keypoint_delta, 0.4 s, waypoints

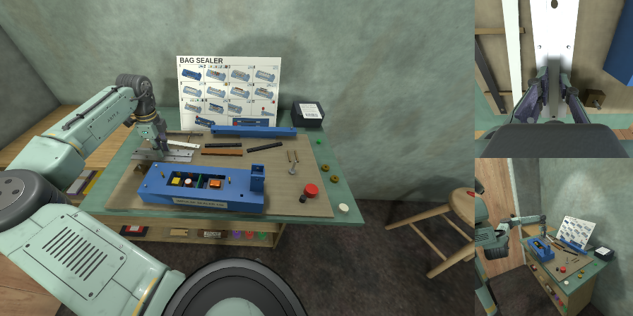R -285 482 495, 0 100 0, -7 0 -100, 19. Base. Camera 520, 0 73 69, 100 0 0

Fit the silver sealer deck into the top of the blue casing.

R500496499499499493501499509 B500500500
